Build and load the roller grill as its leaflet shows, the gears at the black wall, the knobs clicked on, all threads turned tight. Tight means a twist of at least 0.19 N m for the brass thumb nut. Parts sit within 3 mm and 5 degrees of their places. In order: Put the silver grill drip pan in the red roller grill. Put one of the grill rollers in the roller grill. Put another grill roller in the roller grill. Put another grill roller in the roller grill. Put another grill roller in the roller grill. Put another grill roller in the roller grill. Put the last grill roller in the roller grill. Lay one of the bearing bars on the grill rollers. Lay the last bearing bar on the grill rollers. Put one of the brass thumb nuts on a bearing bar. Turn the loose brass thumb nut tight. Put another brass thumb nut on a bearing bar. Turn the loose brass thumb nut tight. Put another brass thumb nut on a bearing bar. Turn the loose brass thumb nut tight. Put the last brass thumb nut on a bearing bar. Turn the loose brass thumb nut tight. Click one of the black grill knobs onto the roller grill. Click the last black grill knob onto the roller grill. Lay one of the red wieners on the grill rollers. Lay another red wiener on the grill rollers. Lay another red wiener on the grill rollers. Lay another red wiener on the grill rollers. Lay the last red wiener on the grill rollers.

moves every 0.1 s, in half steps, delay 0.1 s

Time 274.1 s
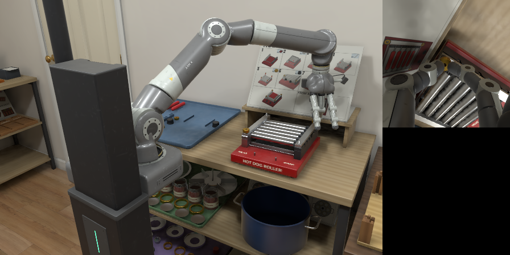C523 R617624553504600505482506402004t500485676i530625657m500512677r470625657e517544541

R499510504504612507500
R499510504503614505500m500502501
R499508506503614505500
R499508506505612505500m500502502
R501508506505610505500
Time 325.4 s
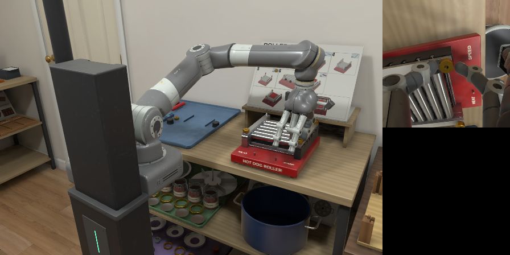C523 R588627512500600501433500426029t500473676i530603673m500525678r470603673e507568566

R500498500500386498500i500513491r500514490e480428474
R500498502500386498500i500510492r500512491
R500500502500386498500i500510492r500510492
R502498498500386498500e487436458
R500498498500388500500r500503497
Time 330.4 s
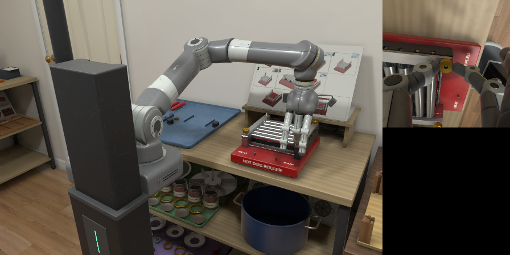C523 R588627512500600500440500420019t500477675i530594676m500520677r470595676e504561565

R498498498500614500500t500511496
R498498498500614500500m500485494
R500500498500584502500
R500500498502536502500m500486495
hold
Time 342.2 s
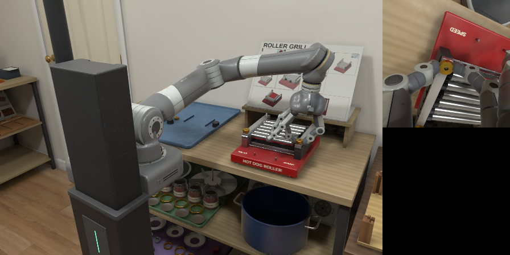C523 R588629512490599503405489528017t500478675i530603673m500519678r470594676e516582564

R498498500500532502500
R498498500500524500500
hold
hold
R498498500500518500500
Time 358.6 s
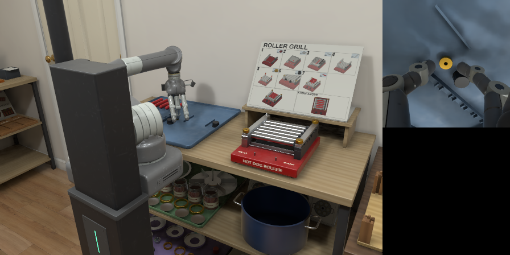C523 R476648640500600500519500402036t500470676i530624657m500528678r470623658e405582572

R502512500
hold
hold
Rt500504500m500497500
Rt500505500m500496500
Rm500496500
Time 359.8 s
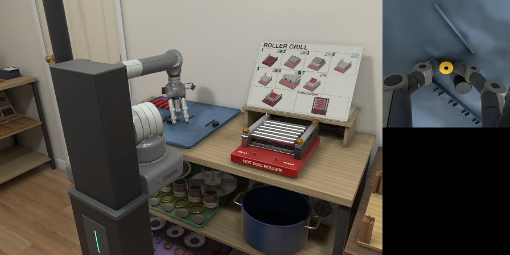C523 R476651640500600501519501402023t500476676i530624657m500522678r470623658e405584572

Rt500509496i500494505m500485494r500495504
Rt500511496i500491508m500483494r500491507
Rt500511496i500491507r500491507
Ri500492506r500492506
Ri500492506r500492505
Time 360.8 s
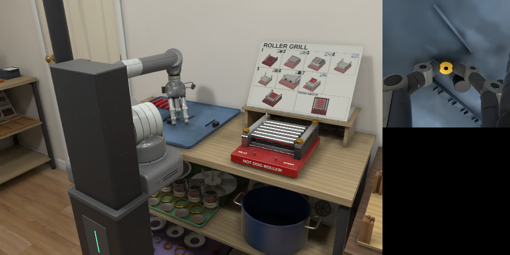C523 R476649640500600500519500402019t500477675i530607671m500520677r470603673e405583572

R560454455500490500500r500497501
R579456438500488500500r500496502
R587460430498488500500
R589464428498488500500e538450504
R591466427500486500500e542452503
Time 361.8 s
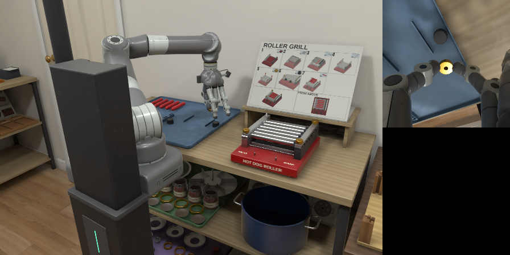C523 R520629605499600501542501409019t500478675i530603673m500520677r470595676e425557572

R607480445500486498500
R610482450500486498500
R612486452500486498500
R612490458500486500500e600492501
R613490464500486500500e604500500
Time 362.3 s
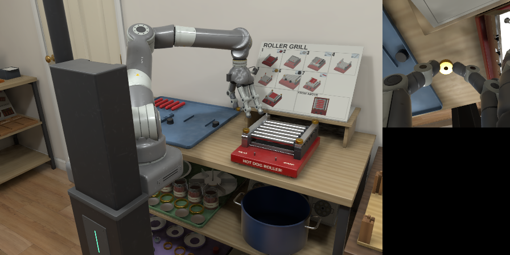C523 R550624590499600500554501416019t500478675i530603673m500520677r470595676e450548572

R606494469500488498500
R593496474502490498500
R566498484502492498500
R543500491
R520500496500498498500
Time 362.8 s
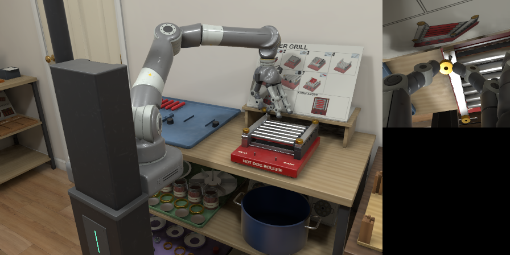C523 R574623583499600500563501422019t500478675i530603673m500520677r470595676e476548570

hold
hold
hold
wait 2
R498502502
hold
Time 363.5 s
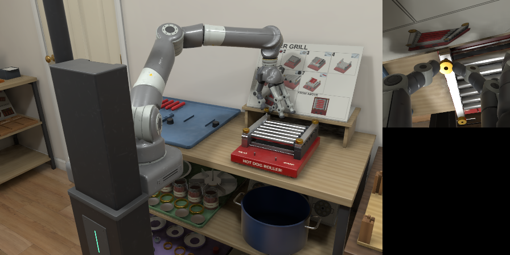C523 R576623582500600500563500422019t500478675i530603673m500520677r470595676e478549570

hold
hold
R500506498
R500512498
R500514500
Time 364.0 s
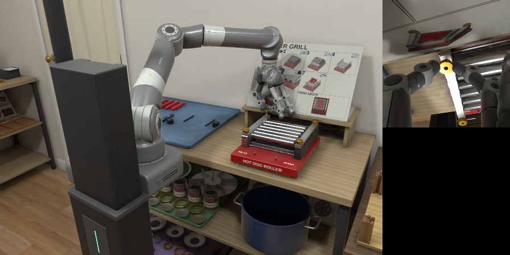C523 R575624582500600500563500422019t500478675i530603673m500520677r470595676e478549570

R500512500
R500508500
hold
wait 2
Rt500505498i500502499m500492497
Rt500499500i500501500m500499500
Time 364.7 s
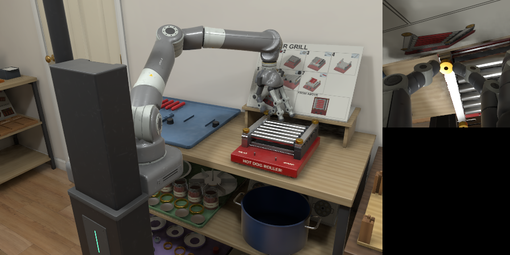C523 R575627582500600500563500422019t500478675i530603673m500520677r470595676e478550571

Rt500498500m500501500
Rt500498500m500502500
Ri500499501
Ri500500501r500502499
R500494498i500502499r500504498
R502482498i500503498
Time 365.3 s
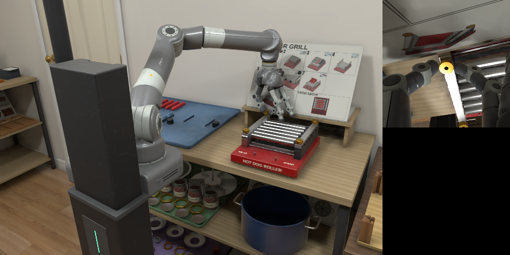C523 R575627582500600500563500422025t500475675i530604673m500523678r470595676e478550571

R500478498502492500500i500507495r500506497
R499484496505480497500t500499500i500512491m500501500r500515491e490482490
R497492497507474494500i500510493r500516490
R497496497505478495500t500498501i500517487r500516489
R497498497503486497500i500513490r500513490
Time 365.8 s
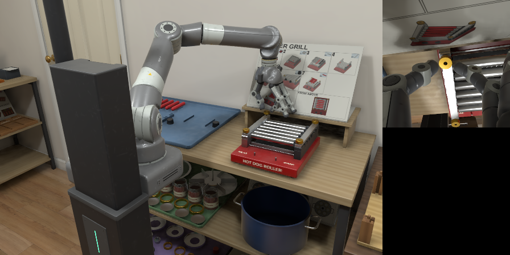C523 R575623582502600503572501431026t500475675i530607671m500524678r470609669e476546568

R500500500502494498500i500510492r500510492
Rr500507495
R500500500500500500500i500506495r500504497
hold
Rt500509500i500510491m500493501
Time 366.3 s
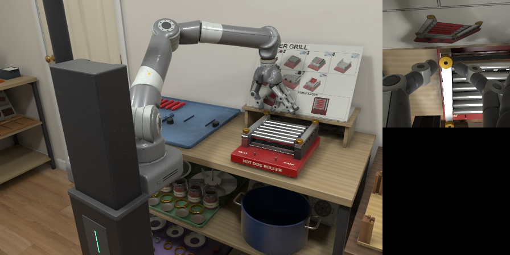C523 R575623582504600505577500436028t500473676i530614666m500524678r470624657e475544567

Rt500502499m500499500
Rt500506498i500507494m500493498r500498502
Rt500506500i500507494m500495500r500500499
Rt500504500m500496500
Rt500503501m500498501r500501499
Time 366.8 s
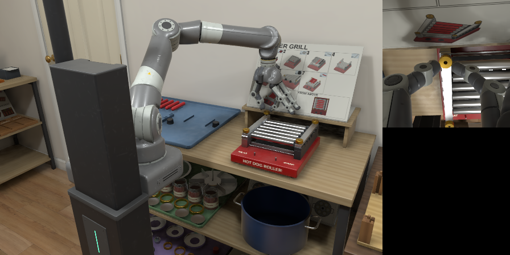C523 R575623582504600505577501436016t500479675i530620662m500518677r470623658e475544567

hold
Rt500504499i500500499m500494498r500499501
Rt500503500i500501499m500497500r500500501
Rt500503499i500501499m500496499r500499501
Rt500507498i500499500m500491497r500495504
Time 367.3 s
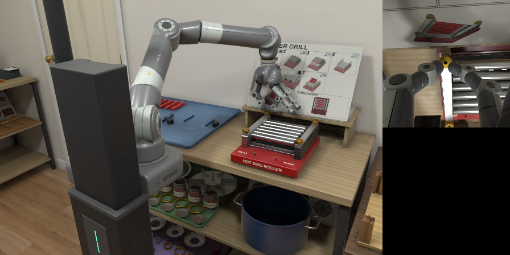C523 R575623582504600505577501436006t500484675i530621660m500513677r470624658e475544567

Rt500501500i500503497m500499500r500501500
Rt500505499i500501499m500494498r500497503
Rt500498501m500504502r500503497
hold
Ri500505496m500504502
hold
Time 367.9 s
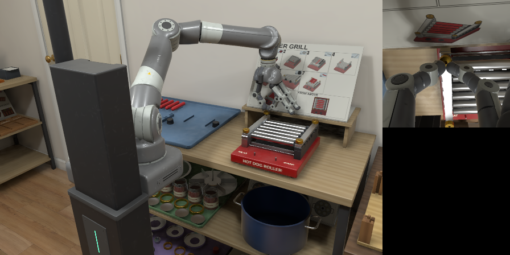C523 R575623582504600505577501436001t500486675i530619662m500511677r470623658e475544567

R500504500i500505496
R500514500i500503497
R500516500500526502500
R498512502503574505500i500502498
R497510503504606507500m500502502e492562540
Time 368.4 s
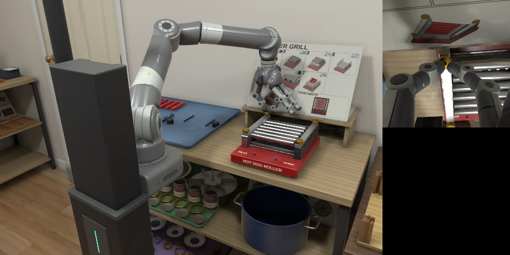C523 R575624581504600505571501430002t500485675i530622659m500511677r470624657e475545568

R497510503504616507500i500504496m500503502
R497512503504618507500
R497512503506618507500m500504503
R497512505506618507500e502574530
R497510505506616507500i500504496m500505503e508578527
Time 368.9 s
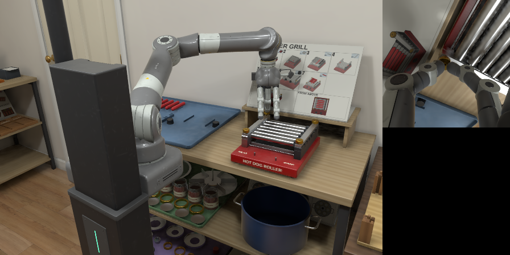C523 R575624581504600505473506404002t500485676i530622659m500511676r470624657e474562578

R499512506504616507500m500505503
R499512506504618507500m500506503
R499512506506618507500m500506504
R501512506506616507500
R501508504505590505500m500506504
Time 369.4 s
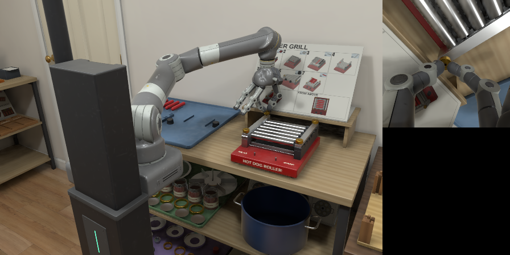C523 R574623581504600504402504483003t500485676i530622660m500512677r470624657e477580583

R501500504503542503500
R501498504500484500500m500506503e504496499
R500498500497428497500
R500498498497394495500m500498498
R500498498499384494500m500496497
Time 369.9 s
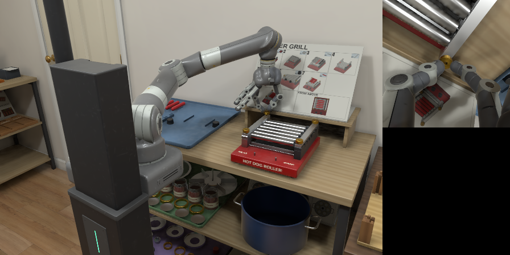C523 R575623582503600505400503498009t500485676i530622660m500517681r470624657e478582583

R500498500497384495500m500496498
R500498500496384493500e488436482
R502498500496384493500
R502500498496384493500
R502500500496384493500
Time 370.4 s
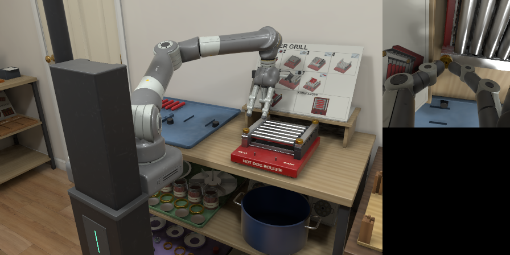C523 R575623582503600505459506409005t500485676i530622660m500513678r470624657e475563578

R500498500496386493500e498442470
R500498500496386493500
R502500500496386493500
R502502500497412495500
R500510500498458498500e502490491
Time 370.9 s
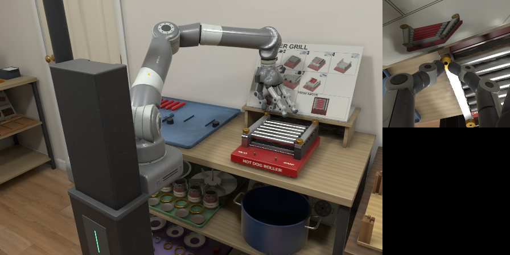C523 R575623582503600505564502423005t500485676i530622660m500513678r470624657e475545568

R498514502500516500500e495520515
R498510500503576503500e490542531
R496508501503610505500e490558539
R496508501504618507500e494566540
R497508503506618507500e498568537
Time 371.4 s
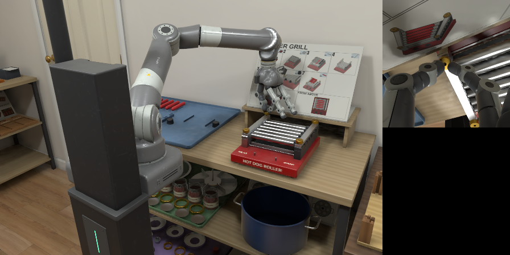C523 R575624581504600505539503408004t500485675i530622660m500512678r470624657e474551572

R498508502506620507500m500501501e501570533
R497508505504620507500e504572530
R497508505504618507500m500502501e505570525
R499508504506618507500e511572522
R499508506506618507500
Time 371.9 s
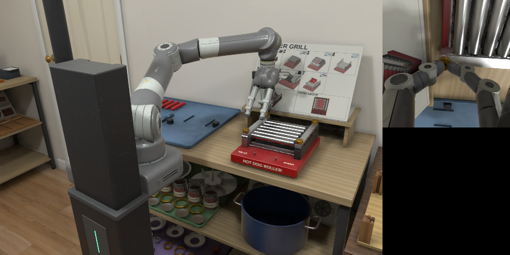C523 R575624581504600504434506425004t500485676i530622660m500512677r470624657e474569580

R499508506506618507500m500502502
R501508506506618507500
R501504504503592505500m500502502
R503496503502544502500
R501492504500486498500
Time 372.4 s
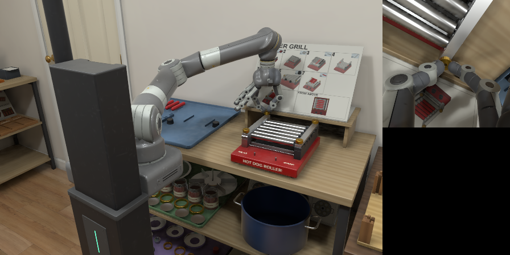C523 R574624582503600505402502519005t500485676i530622660m500513678r470624657e478585583

R500494500497428497500
R500498498497394495500m500499499e486442491
R500498498497384495500
R500498500497384495500
R502498500496384493500e490434480
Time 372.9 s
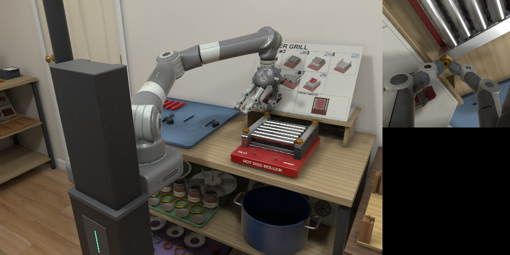C523 R575623582503600505411505455005t500485676i530622660m500514679r470624657e476573581

R502500498496384493500
R500500500496386493500e495440475
R500498500496386493500
R500498500496384493500m500499500
R502498500497386495500e505442466
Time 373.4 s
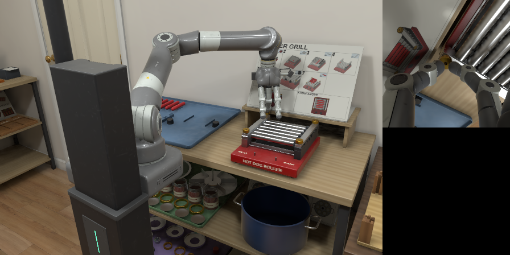C523 R575623582503600505513505401006t500485676i530622660m500514678r470624657e474551572

R502498500497386495500
R500504502497412495500
R500510500497458497500
R498514500500518500500
R498514500503576503500e490542531
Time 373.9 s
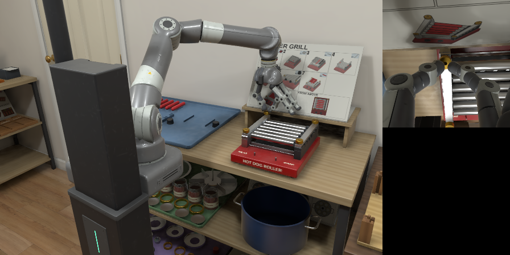C523 R575623581503600505577501436004t500485676i530622660m500512678r470624657e476543566

R496512501504608507500m500502501e488562541
R497512503504618507500m500503502e493570542
R497512503506620507500e496570540
R497510505506620507500i500503497m500503502e499570535
R497510505506620507500t500504499i500501499m500498500r500499502e503572532
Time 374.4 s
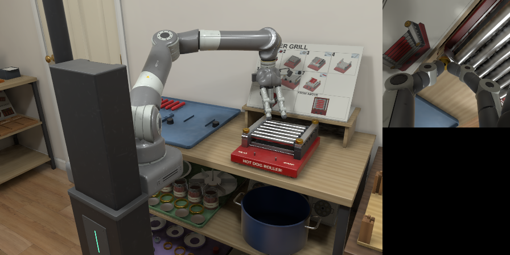C523 R575624581504600505484505401003t500485676i530622660m500511676r470624657e474560577

R497510507506620507500t500507498i500498502m500493498r500496504e506576529
R497510507506618507500t500508497i500494505m500490496r500493506
R499510504506618507500i500492506m500492497r500493506
R500506502506620507500t500504498i500491506m500498499r500492506
R500506502504618507500t500502499i500494505m500501501r500492506
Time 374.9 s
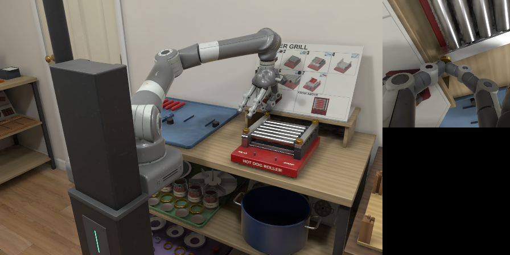C523 R574624582504600505408506461000t500487675i530616664m500506674r470619662e475575582

R500502502503592505500t500501500i500494504m500502502r500492506
R500494502503546503500i500495503m500502502r500492505e511524502
R498492500i500498501m500501501
R498494500t500498500i500517487m500505502r500514489
Rt500498501r500516489
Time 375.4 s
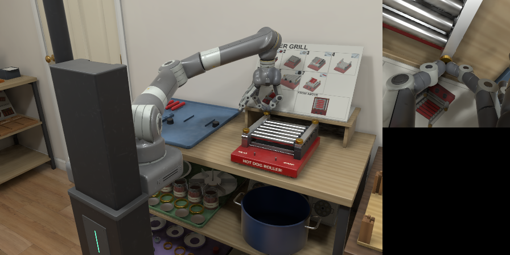C523 R575623582504600505403502524000t500487675i530607671m500509676r470607670e478585583

Ri500513490r500514489
Ri500505496r500506495
R502500500498474498500r500503497
R502500500497426497500
R500498500497394495500r500503497
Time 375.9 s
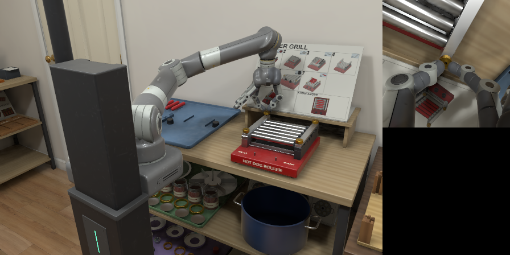C523 R575623582503600505401503516004t500485676i530624658m500513678r470622659e478583583

R500498498497384495500i500502498r500503497e487438486
R500500500496384493500
R502500500496384493500
R502498498496386493500
R502498500496386493500i500503497
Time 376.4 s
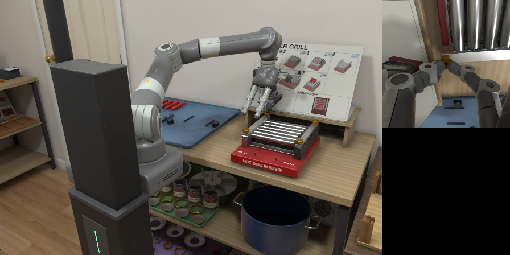C523 R575623582503600505440506421005t500485676i530623659m500513678r470622659e475565579

R500500500496384493500e498440470
R500498500494384493500
R502498500496386493500
R502498500497386495500e509444463
R500504500497412495500
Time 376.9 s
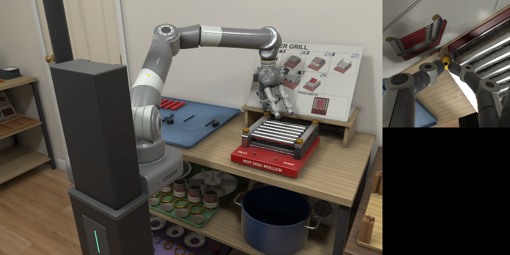C523 R575623582503600505545503411005t500485676i530622659m500513678r470622659e475547569

R498512502497458497500
R498514500500518502500
R500510498503576505500
R500510498503608505500t500499500e488558539
R498508500503618505500e489568543
